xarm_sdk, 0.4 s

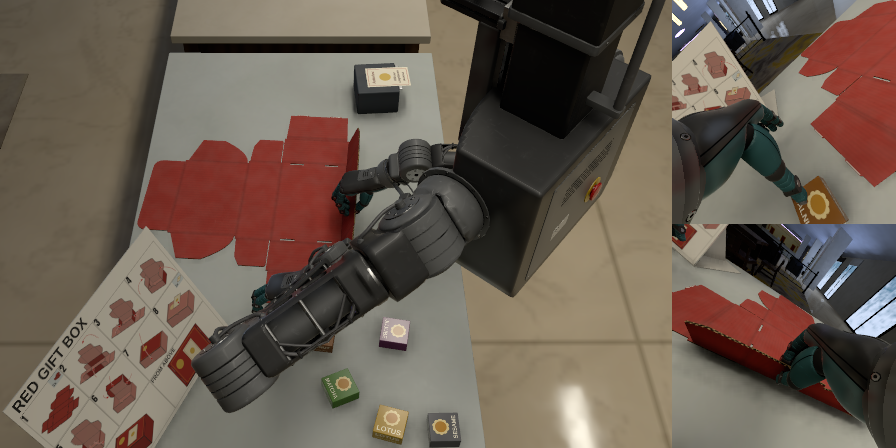R 410 -50 45, 14 10 -99, 85 50 17, 0, tips 14 42 125, 21 52 121, 5 55 119, -13 58 122. L 317 256 84, 0 0 -100, -89 -45 0, 96, tips 15 12 123, 21 -106 124, 4 -106 125, -12 -107 122. Base. Camera -321 872 1416, 41 -49 -77, -76 -65 1
right.set_servo_cartesian([409.8, -50.5, 45.4, 170.1, -1.0, 120.6])
right.set_gripper_position(0)
right.move_thumb(14.3, 41.5, 124.5)
right.move_index(21.4, 52.4, 120.8)
right.move_middle(5.0, 55.2, 119.3)
right.move_ring(-12.7, 58.0, 121.7)
left.set_servo_cartesian([317.4, 256.1, 83.6, -180.0, 0.1, -63.4])
left.set_gripper_position(850)
left.move_thumb(15.2, 12.3, 123.0)
left.move_index(21.1, -106.0, 124.1)
left.move_middle(4.1, -106.2, 125.2)
left.move_ring(-12.3, -107.0, 121.8)
base.move(0.0, 0.0, 0.0)

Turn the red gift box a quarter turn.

right.set_servo_cartesian([391.6, -29.6, 38.9, 170.3, -2.8, 108.2])
right.set_gripper_position(1)
right.move_thumb(19.6, 70.6, 110.5)
right.move_index(20.2, 40.8, 114.9)
right.move_middle(5.1, 43.7, 113.4)
right.move_ring(-12.7, 61.1, 122.6)
left.set_servo_cartesian([316.7, 256.3, 83.6, -180.0, 0.1, -63.4])
left.move_thumb(15.2, 11.8, 123.1)
left.move_index(20.9, -105.3, 124.7)
left.move_middle(4.1, -106.4, 125.1)
left.move_ring(-12.2, -107.2, 121.8)
